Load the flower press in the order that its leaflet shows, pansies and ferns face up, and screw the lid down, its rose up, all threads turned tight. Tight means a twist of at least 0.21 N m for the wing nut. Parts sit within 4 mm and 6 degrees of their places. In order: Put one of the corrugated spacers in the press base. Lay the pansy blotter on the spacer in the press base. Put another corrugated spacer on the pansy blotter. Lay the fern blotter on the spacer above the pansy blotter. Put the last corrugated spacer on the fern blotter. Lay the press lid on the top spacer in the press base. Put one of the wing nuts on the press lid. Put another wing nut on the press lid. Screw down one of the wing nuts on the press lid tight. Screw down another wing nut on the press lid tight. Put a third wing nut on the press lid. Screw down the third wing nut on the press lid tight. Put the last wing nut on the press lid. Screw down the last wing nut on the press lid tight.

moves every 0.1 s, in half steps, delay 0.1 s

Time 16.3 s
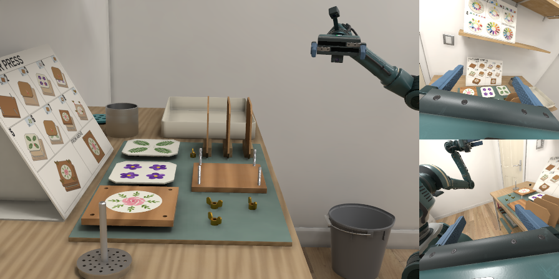C515 R584535584477513403403500523110e660569631 L550480462406510532532500595110e595546421

hold
B503502505
B510506516
B519512532
B528517546
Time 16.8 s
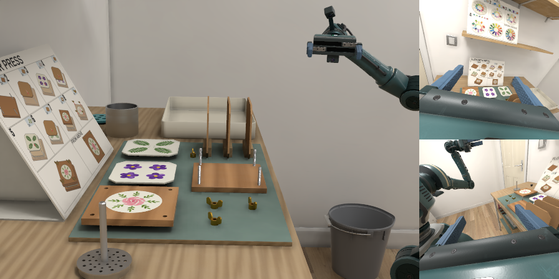C515 R579535581481513403402499520110e655569631 L550480458405509529529500596110e596546419

B535522558
B539525565
B541527569
B540527568
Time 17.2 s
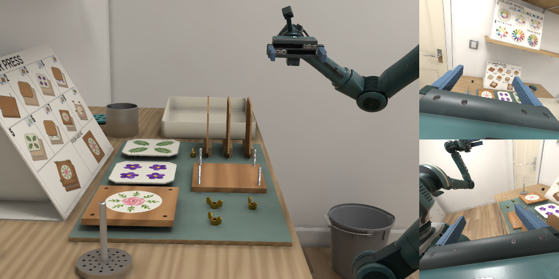C515 R547535555502513401400500498110e610569619 L545480429401510508508500600110e598546400

B537524562
B532520553
B525516542
B516511528
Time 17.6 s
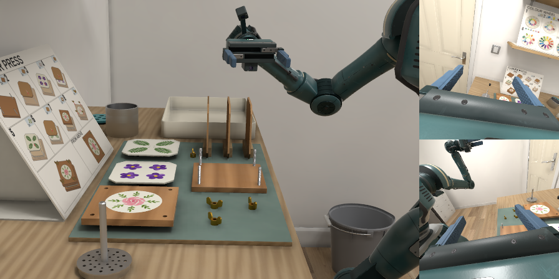C515 R528535532517513402401500483110e583568607 L545480407401510493493500600110e602546388

B506504512
hold
hold
hold
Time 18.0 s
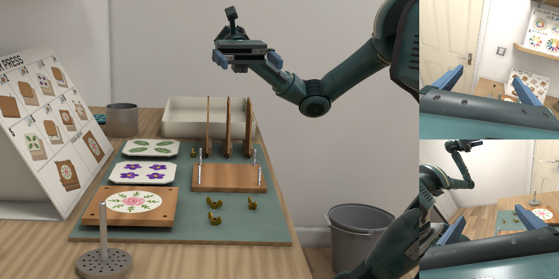C515 R525535527520513403402500480110e574568602 L547480403401509490490500599110e605546384

hold
hold
hold
R500504500 L500504500
R500516500e500516500 L500516500e500516500
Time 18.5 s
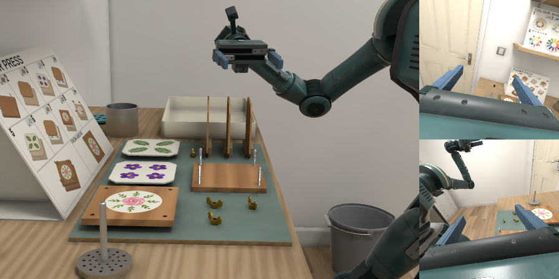C515 R525535527520513403402500480110e574569602 L546480403401510490490500599110e605546384

R500532500e500534500 L500532500e500532500
R500540500e500542500 L498540499e501540498
R500536500e498538499 L500536500e501536498
R500524500e498526499 L502524501e501524498
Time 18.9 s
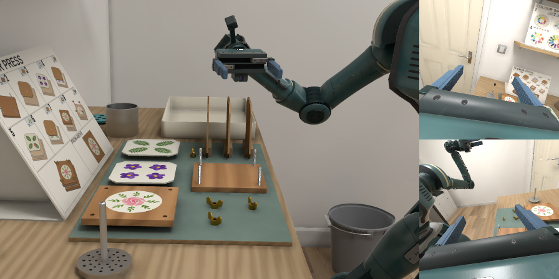C515 R525543527520513403402500480110e574577602 L546487402401510490490500599110e604554384

L500510500
hold
L500500500
hold
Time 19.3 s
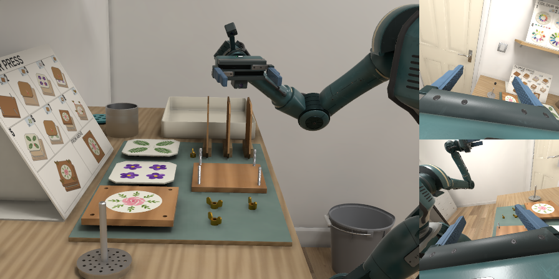C515 R525544527520513403402500480110e574578602 L546489402401509490490500599110e604555384

hold
R500506513506502500460 L494514513500504494460
R502512526515504501460 L485532526500506487460
R502514537520506503460 L474554544498510480460
R502518545525508502460 L467572559496516473460
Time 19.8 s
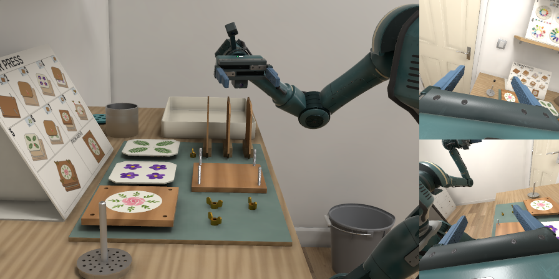C515 R525546530518518403402500481097e575577604 L545493405401514492492500600100e605555384

R502522556531510502460 L462584569498518470460
R503526565537512504460 L457592576498518468460
R505528567537512504460 L456594578498518468460
R503526565535510503500 L459592577497516472460
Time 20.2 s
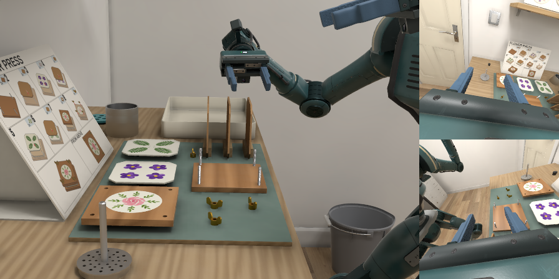C515 R526551542510540409401501489061e578571615 L536511420407536504505503600064e606555384

R502522556531510502500 L460590575498514474460
R503518547525508502500 L460586573499514478460
R502514537518506502500 L463580566500512481463e473478499
R501510528515504501500 L464578564499510483500e443514519
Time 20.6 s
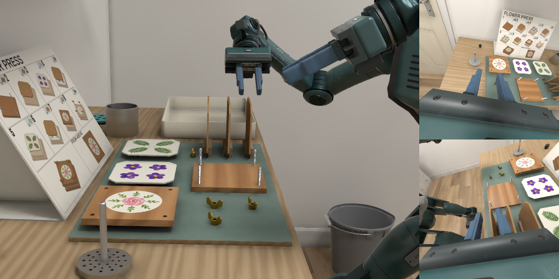C515 R527556554503560420400501497030e582564623 L528531437417554513516502599028e607547381

R501506517510502501500 L461578565498508487500e429542535
L460578569499508489500
L460580569499506489500
L460578567499504491500
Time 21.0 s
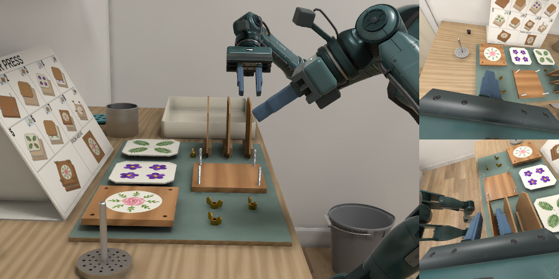C515 R527557558500566425400500500030e584562626 L519549451424563517523501597000e593555387

L461576565500504494500
L465570560499504496500
L471558547
L480540535501502498500
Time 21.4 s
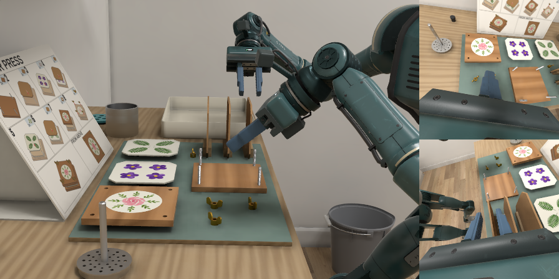C515 R527557558500566425400500500030e584562626 L511565466429567519526500597000e583566399

L488524521
L496508507500500500500
hold
hold
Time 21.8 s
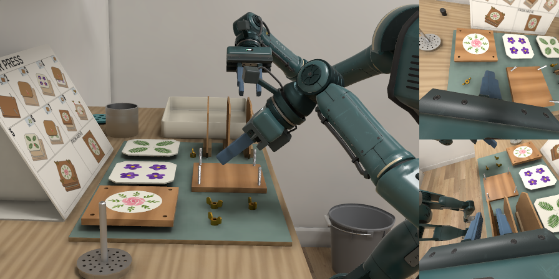C515 R527557558500566425400500500030e584563626 L508571471429568520527500596000e581569403

hold
hold
R500518494
R500536487501502498500
R500540487
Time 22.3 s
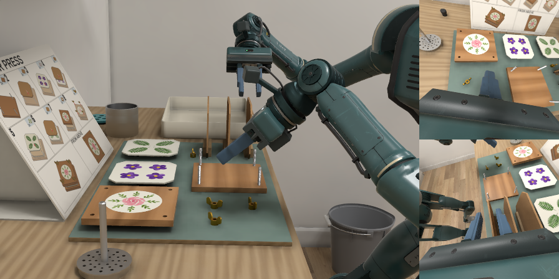C515 R527559558500566425400500500030e584563626 L508571471429568520527500596000e581569403

R502534488
R501520492
hold
hold
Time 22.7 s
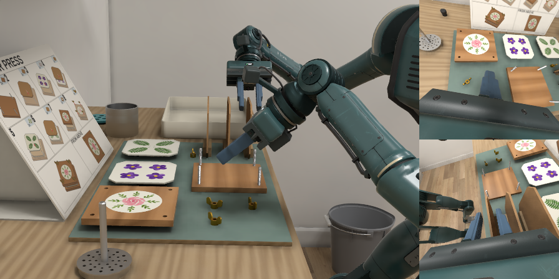C515 R527566555500566425400501500030e586566625 L508571471429568520527500596000e581569403

hold
hold
hold
R499498502
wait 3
R502500501502500501470
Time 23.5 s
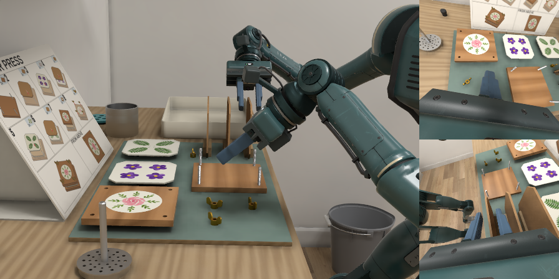C515 R527566555500566425400501500030e586566625 L508571471429568520527500596000e581569403

hold
R500500500500500500500
hold
hold
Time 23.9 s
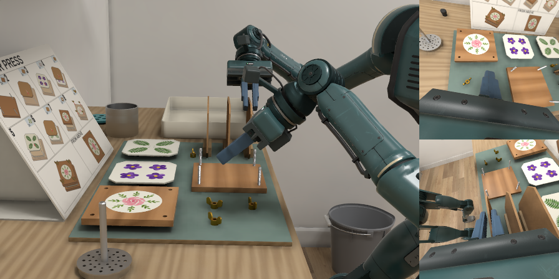C515 R527566556500567426400501500004e586566625 L508571471429568520527500596000e581569403

hold
R500492500
R500474500
R501450498
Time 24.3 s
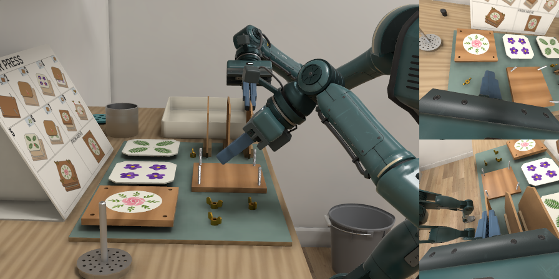C515 R527565556500567426400500500003e586566625 L508571471429568520527500596000e581569403

R500426494499500504500
R500410481500500513500
R499402460499498529500
R499408441498498542500e456480474
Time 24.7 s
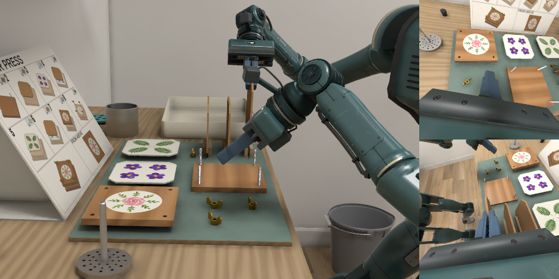C515 R527550554497567426400496500003e580560624 L508571471429568520527500596000e581569403

R498422432499500546500
R497444429500502549500
R498472432500500549500
R498500432498500550500
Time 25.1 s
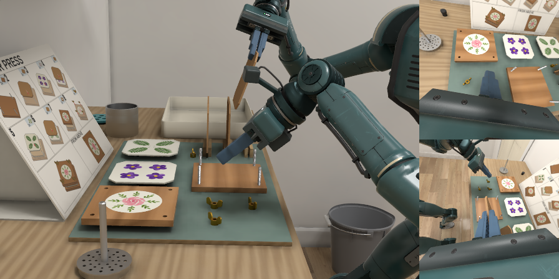C515 R527533539475562426407463500003e571556619 L508571471429568520527500596000e581569403

R497526429498500550500
R496548431498500548500
R495568435499500546500
R495582441500500542500
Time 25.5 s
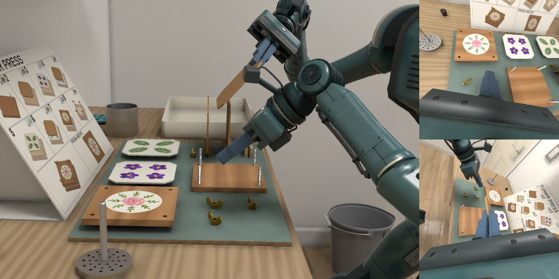C515 R526538524454548426428431500003e572564614 L508571471429568520527500596000e581569403

R494590449500500536500
R495590458500500532500
R496588463499500527500
R496574469501500522500
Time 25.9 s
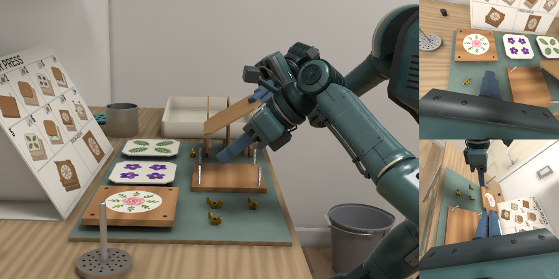C515 R524556512442533425450413500003e584580610 L508571471429568520527500596000e581569403

R497552478501500515500
R500532487501500509500
R499514496
hold
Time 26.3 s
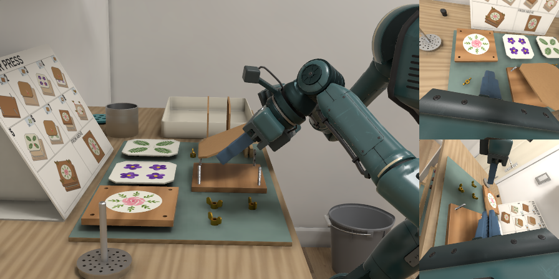C515 R524568507438525425462408500003e592587606 L508571471429568520527500596000e581569403

hold
hold
hold
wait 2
R500508500499502504500
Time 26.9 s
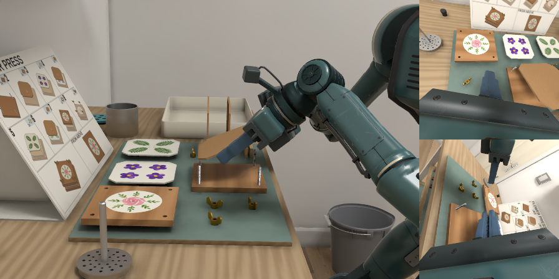C515 R524569507438525426462408500003e592587606 L508571471429568520527500596000e581569403

R499516502498502506500
R499524502500502506500
R500530500
R500534500499500502500e531518489
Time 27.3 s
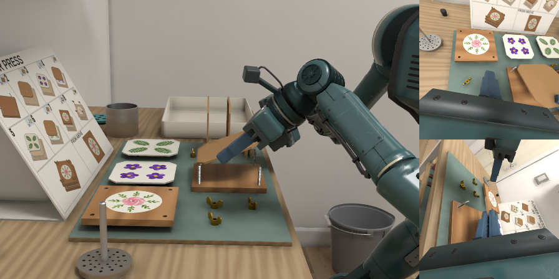C515 R524574507436523426465406501003e596589606 L508571471429568520527500596000e581569403

R500536500e535522484
R500532500e528516486
R500526500e520510490
R500516500
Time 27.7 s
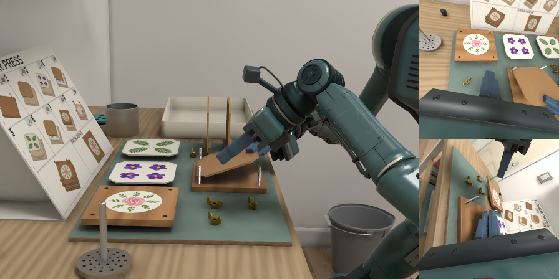C515 R523580507436522426466406501003e602592604 L508571471429568520527500596000e581569403

hold
hold
hold
R500498500500500500540
R500498500500500500540e508508490
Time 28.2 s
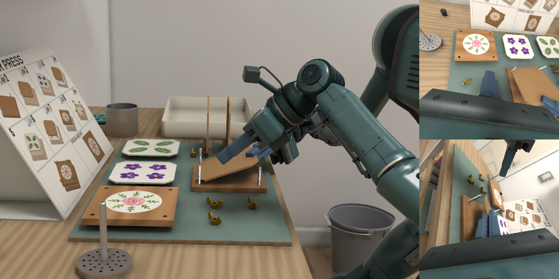C515 R523581507436522426466406501003e603593603 L508571471429568520527500596000e581569403

R502498501500500500540e513510486
R504500499500500500540e512508489
R508500501500500500533
R513500500
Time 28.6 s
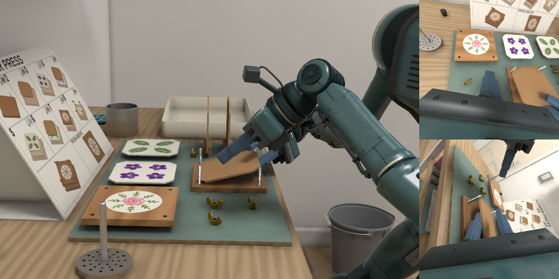C515 R524581507436522426466406501036e605594601 L508571471429568520527500596000e581569403

R521500501
R527500501e533512490
R529500501e537514485
R528498499e534510486
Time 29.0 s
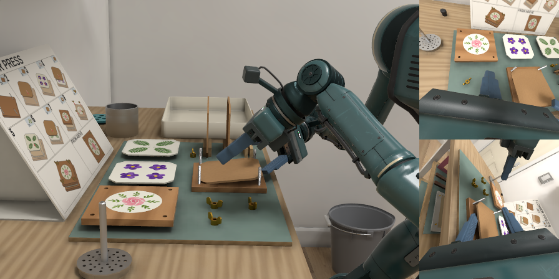C515 R529581507436522426466406501056e610596601 L508571471429568520527500596000e581569403

R520500498e527508488
R513500500e521506488
R508500501e513504494
Re504502499
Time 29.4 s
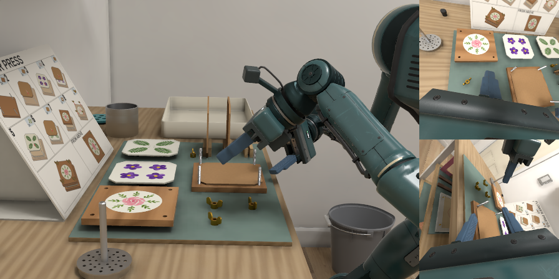C515 R533581507437522426466406501056e616598598 L508571471429568520527500596000e581569403

hold
hold
R484494499498504487460 L490502505500498500500
R465486497495508471460 L482506509500496500500
R453480497490512461460 L475510512500496500500
